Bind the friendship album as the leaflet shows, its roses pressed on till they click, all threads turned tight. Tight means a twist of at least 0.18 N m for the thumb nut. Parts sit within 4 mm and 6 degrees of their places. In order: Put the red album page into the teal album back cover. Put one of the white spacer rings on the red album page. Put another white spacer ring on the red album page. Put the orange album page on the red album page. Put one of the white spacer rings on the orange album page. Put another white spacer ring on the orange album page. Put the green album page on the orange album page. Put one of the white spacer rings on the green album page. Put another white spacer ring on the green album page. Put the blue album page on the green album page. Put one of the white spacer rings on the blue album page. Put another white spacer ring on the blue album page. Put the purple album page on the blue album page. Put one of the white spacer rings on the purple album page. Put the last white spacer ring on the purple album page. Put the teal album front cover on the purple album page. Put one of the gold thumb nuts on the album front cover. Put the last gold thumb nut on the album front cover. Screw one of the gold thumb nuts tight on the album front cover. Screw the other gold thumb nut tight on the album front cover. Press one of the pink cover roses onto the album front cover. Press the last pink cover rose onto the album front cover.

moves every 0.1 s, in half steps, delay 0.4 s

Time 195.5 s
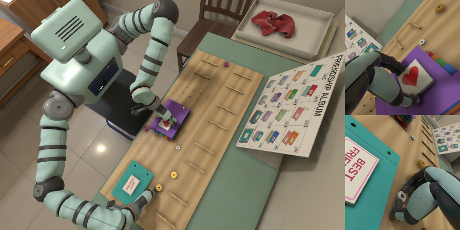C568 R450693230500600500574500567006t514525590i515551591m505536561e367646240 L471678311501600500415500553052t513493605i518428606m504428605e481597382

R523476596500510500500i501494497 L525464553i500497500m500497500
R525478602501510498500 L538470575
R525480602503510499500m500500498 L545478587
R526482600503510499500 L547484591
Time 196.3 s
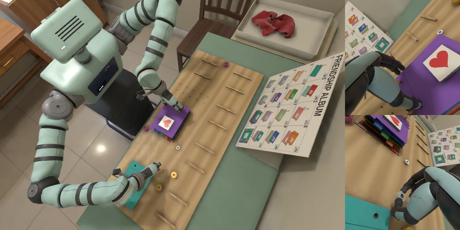C568 R457683258500600500580500560006t515525590i515550592m505536555e367641240 L479670327501600500415501553064t513499605i518423606m504422605e486593402

R523482601502510501500 L544490585
R522482598502510501500 L538490575
R522484598501510498500 L527492557502500501500
R522486598501510498500 L518494538
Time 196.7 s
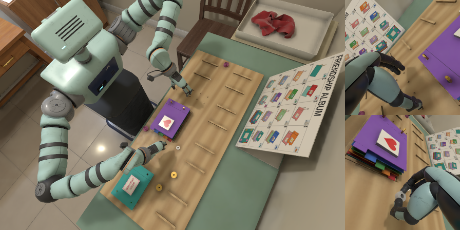C568 R463680280500600499585500553006t515525590i515550592m505537554e376640241 L490668346501600500415501553064t513499605i518423606m504422605e488597427

R522486598501510498500 L508496518500500500500
R523486596501510498500 L501498505
R522488591500510500500
R519488580500512500500 L497496501
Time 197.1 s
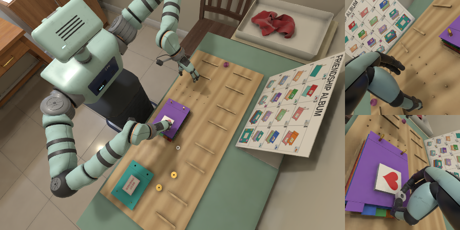C568 R469676302500600500588500547006t515525590i515550592m505537553e391638245 L499666363500600500415500553064t513499605i518423606m504422605e483604448

R513490562501512498500
R507494541501508498500
R501496519501504498500
R497496505
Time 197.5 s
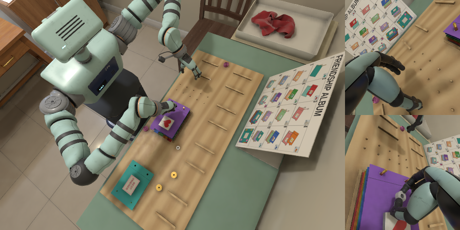C568 R475674323499600499592501540006t515525590i515550592m505537553e408635255 L500666365500600500415500553064t513499605i518423606m504422605e482605451

hold
hold
hold
hold
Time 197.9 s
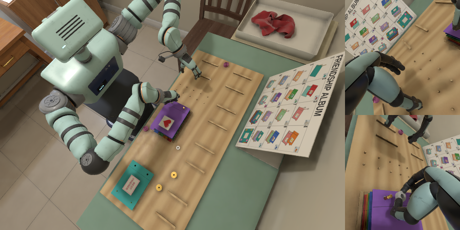C568 R477673333500600499594500533006t515525590i515550592m505537553e416632262 L500666365500600500415500553064t513499605i518423606m504422605e482605451

R497498498 L497496498
R498498496
L497496498
hold
hold
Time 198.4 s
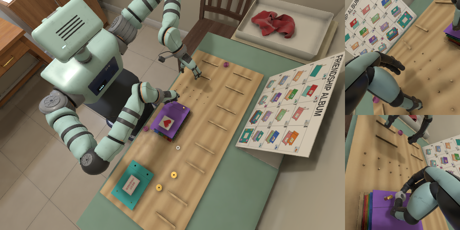C568 R477673333500600500594500533006t515525590i515550591m505537553e416633262 L500666365500600500415500553064t513499605i518423606m504422605e482605451

R493502508
R491508516
R493510512
R495508504
R496508500
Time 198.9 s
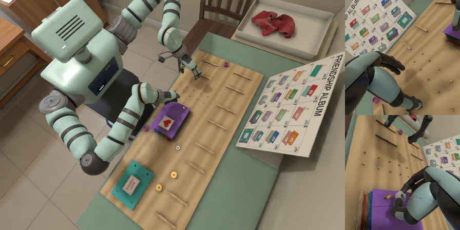C568 R477673333500600500594500533006t515525590i515550591m505537553e416633262 L500666365500600500415500553064t513499605i518423606m504422605e482605451

R497508498
R498506499
hold
hold
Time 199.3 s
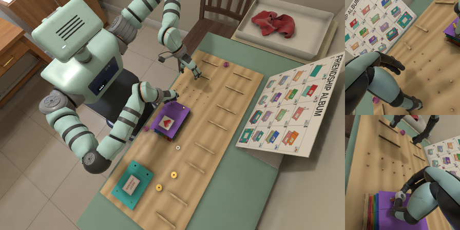C568 R476676335500600500594500533006t515525590i515550591m505537553e417634263 L500666365500600500415500553064t513499605i518423606m504422605e482605451

hold
R500500500498500508500
R502504501495500513500
R499506502497500510500
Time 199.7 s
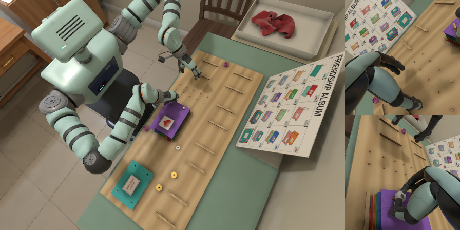C568 R476678335500600500594500533006t515525590i515550592m505537553e417635263 L500666365500600500415500553064t513499605i518423606m504422605e482605451

R497508501499500502500
R497508498502500492500
R494506499505500487500t500504499i501495498
R494504499503500490500t500501499i500498499
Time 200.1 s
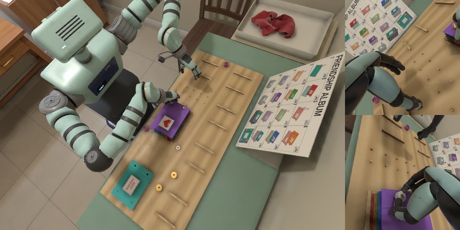C568 R477679335493600498594507533006t515525590i515550592m505537553e418634265 L500666365500600500415500553064t513499605i518423606m504422605e482605451

Rt500499500i500501500
Rt500498500
R498494499t500497500i500502500
R498478492t500497500i500502499
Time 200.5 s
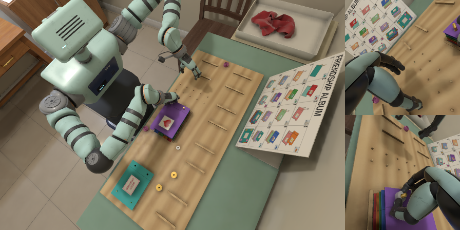C568 R476681335499600500594501533006t515525590i515550592m505537553e417637263 L500666365500600500415500553064t513499605i518423606m504422605e482605451

R497462480500502500500i500503500
R500464452500512500500t499497500i499506500m500499503
R505478422500522500500t499498500m500500505
R507494407500524500500m500500505
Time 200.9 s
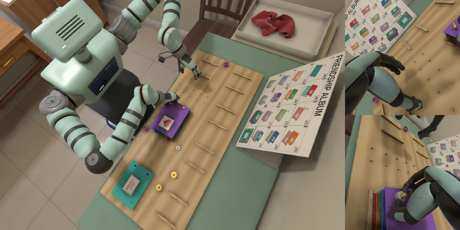C568 R476680335500600499594500533009t515523590i515552592m505537553e417637263 L500666365500600500415500553064t513499605i518423606m504422605e482605451

R505502402500526500500m500500505
R506504400500526500500m500500504
R505506402500526500500m500500503
R506508404500526500500m500500502
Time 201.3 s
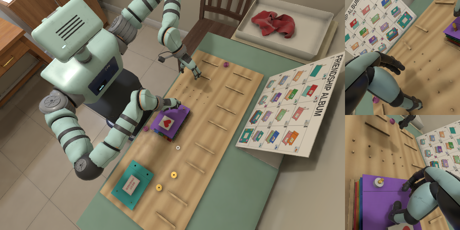C568 R477675322500600500597500523015t514520590i514558592m505537557e411633258 L500666365500600500415500553064t513499605i518423606m504422605e482605451

R506512404498526499500
R505524415498526499500
R503534430500526500500
R503532451498526499500
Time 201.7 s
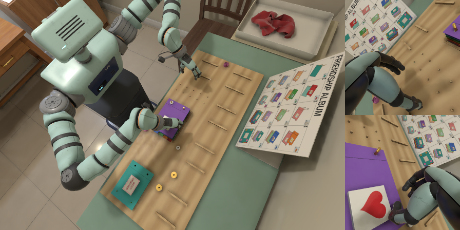C568 R479677300500600501600500503015t514520590i514559592m505537561e401634250 L500666365500600500415500553064t513499605i518423606m504422605e482605451

R501522470498524499500
R501510487
R499502497498504499500
hold
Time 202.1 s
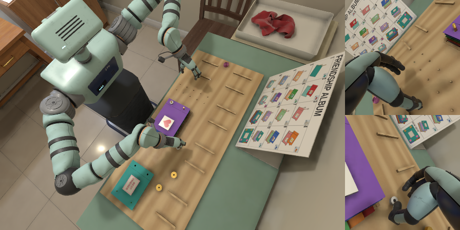C568 R480683282500600501598500483015t514520590i514559592m505537562e394636246 L500666365500600500415500553064t513499605i518423606m504422605e482605451

R497496501500500500500
hold
hold
hold
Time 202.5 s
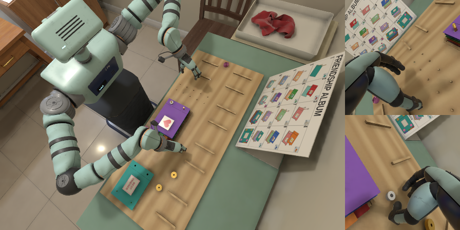C568 R481686279500600500597500474015t514520590i514559592m505537562e394638246 L500666365500600500415500553064t513499605i518423606m504422605e482605451

hold
R501510505
R505522507
R504524505
R501522503e509510505
R498516503
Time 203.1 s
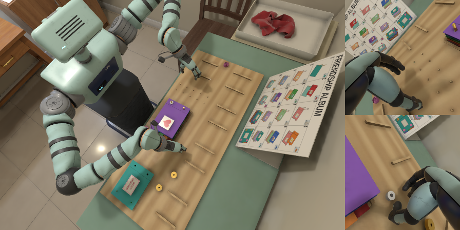C568 R481686279500600500597500474015t514520590i514559592m505537562e393638246 L500666365500600500415500553064t513499605i518423606m504422605e482605451

R499508502
hold
hold
Rt500503500i500497500
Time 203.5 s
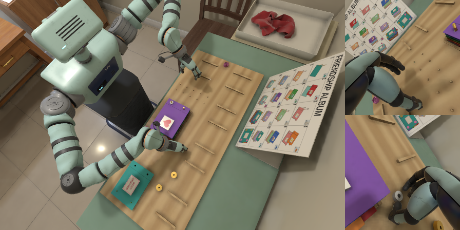C568 R482691280500600500597500474015t514520590i514559592m505537562e395640247 L500666365500600500415500553064t513499605i518423606m504422605e482605451

Rt501505500i501495500
hold
Ri500495500
Rt500502500i500495500
hold
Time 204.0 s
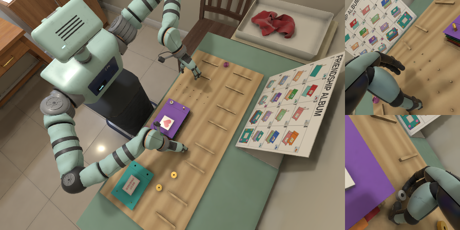C568 R482693280500600500597500474015t514520590i514558591m505537562e395641247 L500666365500600500415500553064t513499605i518423606m504422605e482605451

Rt499499499i500499499
Rt500501498i501498498m500500499
Rt500504498i501496498m500500497
Ri501496498
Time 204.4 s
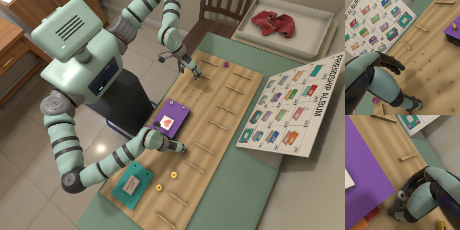C568 R482693280500600500597500474008t515524590i515553592m505537562e395641247 L500666365500600500415500553064t513499605i518423606m504422605e482605451

R497492501t501505499i501495499m500500497
R498474503i501494498m500500497
R500452509t501505498
R504438530t500506498m500500497
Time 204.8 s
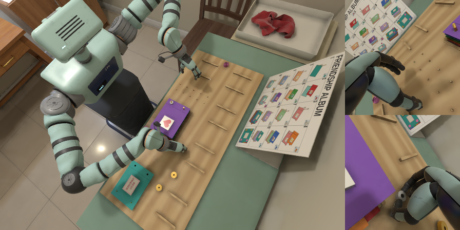C568 R482693280500600500597500474007t514525589i515552591m505537560e395641247 L500666365500600500415500553064t513499605i518423606m504422605e482605451

R508434555500498500500t500506498
R514448577m500500498
R518468593499498502500i501494497m500500498
R518478598500496500500
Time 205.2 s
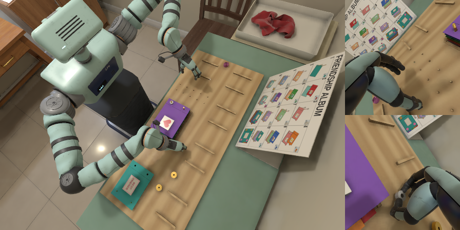C568 R482688281500600500597500474006t515525590i516551591m505537557e396638247 L500666365500600500415500553064t513499605i518423606m504422605e482605451

R518482598
R515484591500498500500m500501499
R514484581500498500500
R510488563501496498500
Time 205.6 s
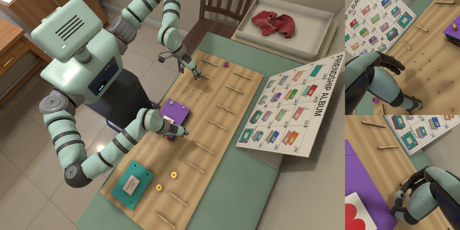C568 R486677297500600500597500475006t515526590i516551591m505537555e406632254 L500666365500600500415500553064t513499605i518423606m504422605e482605451

R506494542
R500496521
hold
hold
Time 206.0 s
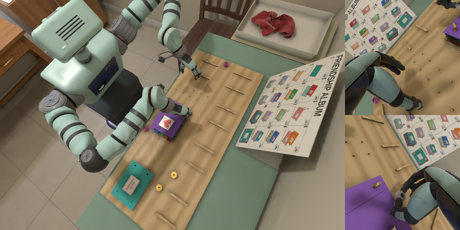C568 R490674317500600499597500477006t515525590i516551591m505537553e418629265 L500666365500600500415500553064t513499605i518423606m504422605e482605451

hold
R499502506
R500508512
R500508509
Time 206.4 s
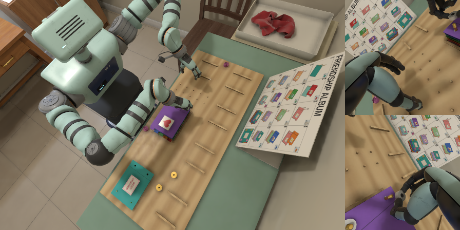C568 R491673323500600500598500479006t515525590i516551591m505538553e421628269 L500666365500600500415500553064t513499605i518423606m504422605e482605451

R498508503
R496508500
R496508500
hold
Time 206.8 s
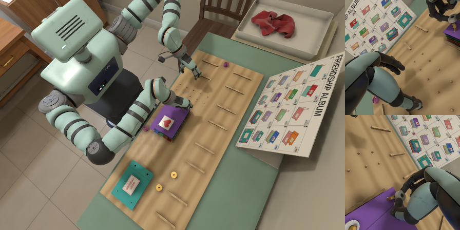C568 R491675325500600500598500479006t515525590i516551591m505538553e422629270 L500666365500600500415500553064t513499605i518423606m504422605e482605451

R498500499
hold
hold
R498500499502500508500
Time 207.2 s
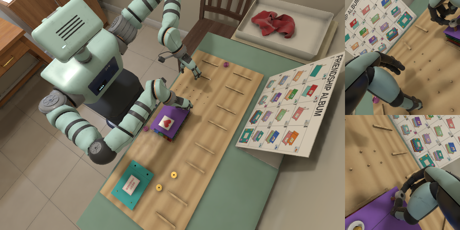C568 R491677325500600500598500479006t515525590i516551591m505538553e423631270 L500666365500600500415500553064t513499605i518423606m504422605e482605451

R501504498503500515500t501506498m500500499
R501506498
R498508499
R496510500499500493500
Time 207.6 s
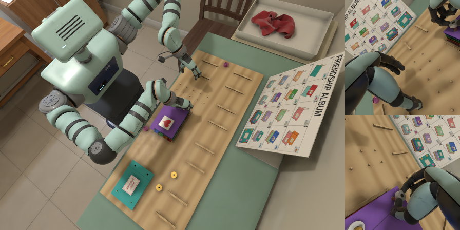C568 R491678325500600500598500479006t515525590i516551591m505538553e423631270 L500666365500600500415500553064t513499605i518423606m504422605e482605451

R495508501498500487500t501504498i500495498
R495502501497500489500t500501499i500498499
R496500500t500499500i500501500
Rt499498500
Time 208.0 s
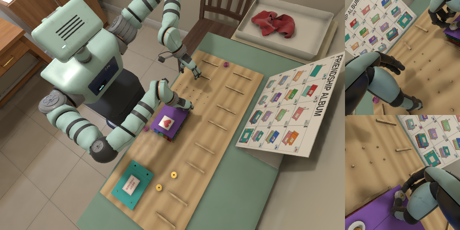C568 R492680325493600501597507479006t515525590i516551591m505538552e424631271 L500666365500600500415500553064t513499605i518423606m504422605e482605451

R497494498t499497500i500502499
R494476494t499497500i500502499
R487460486t500496500i500504500
R469464462500504500500t500498500i500504500m500499502
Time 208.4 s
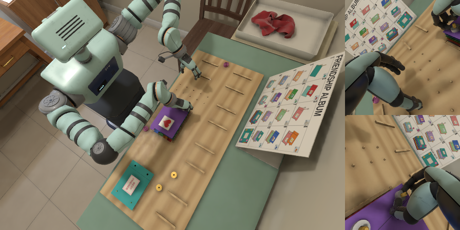C568 R491681325500600500598500479007t516525590i515552592m505538552e423633270 L500666365500600500415500553064t513499605i518423606m504422605e482605451

R451476437500508500500i499504500m500499505
R442488423502508501500t499500500i499502500
R442498421502508501500m500500505
R442502421499510502500m500500505
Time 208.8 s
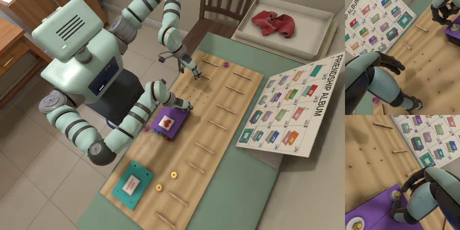C568 R490677324500600500598500479012t515521590i515554591m505538552e422630269 L500666365500600500415500553064t513499605i518423606m504422605e482605451

R439504421499510502500m500500505
R439504421499510502500
R440504420499508502500
R440504420499508502500
